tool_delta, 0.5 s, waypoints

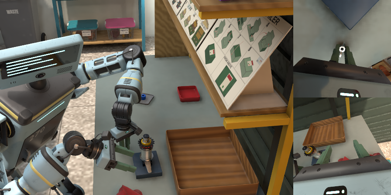R -65 833 919, 86 49 11, 13 1 -99, 69. L -113 1048 1243, 1 100 0, -77 0 -63, 17. Base. Camera 1062, -1 53 85, 100 1 0

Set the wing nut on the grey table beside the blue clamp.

R500500500 L500500503500500500519
